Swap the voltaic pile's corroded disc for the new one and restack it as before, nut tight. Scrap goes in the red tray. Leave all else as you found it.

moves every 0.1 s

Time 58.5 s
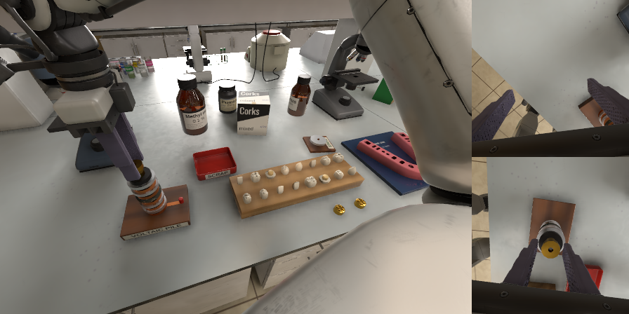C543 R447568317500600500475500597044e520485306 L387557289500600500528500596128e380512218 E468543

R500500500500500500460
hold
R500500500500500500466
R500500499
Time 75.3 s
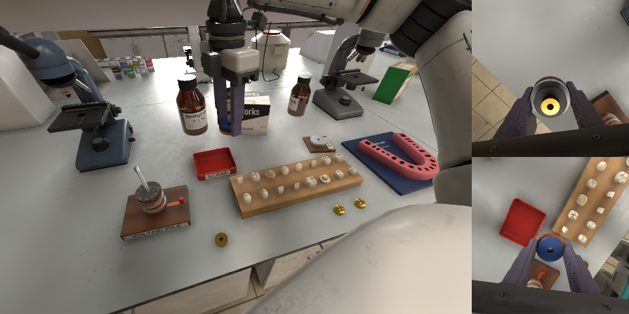C543 R497562346500600500559500419046e570507328 L387564291500600500528500596056e379515218 E468543

R547503526
R548503527
R548502527
R548502526e527509490
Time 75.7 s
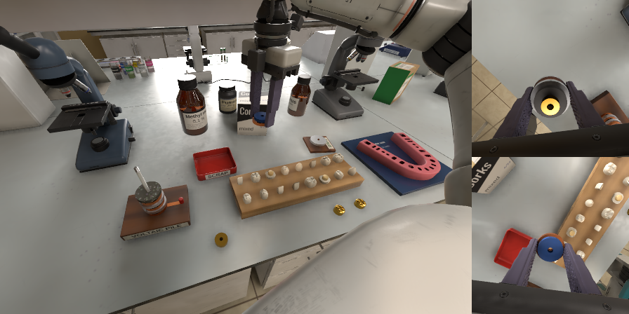C543 R519564358500600499559500419046e584513325 L387564291500600500528500596056e379516218 E468543

R547503527e524508490
R547503527e521510491
R547503526e518511492
R547502527e514508493
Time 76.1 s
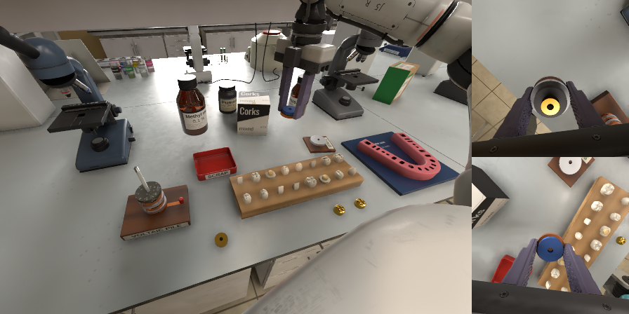C543 R540565370500600499559500419046e594517321 L387564291500600500528500596056e379515218 E468543

R547502527e512507493
R547503527e509504494
R547504527e505504497
R546505526e503505498
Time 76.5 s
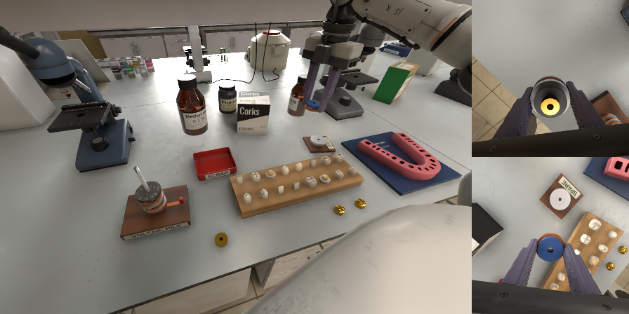C543 R561567382499600499559500419046e597519320 L387564291500600500528500596056e379515218 E468543

R543514524e501505500
R537522522
R526530516
R515534509
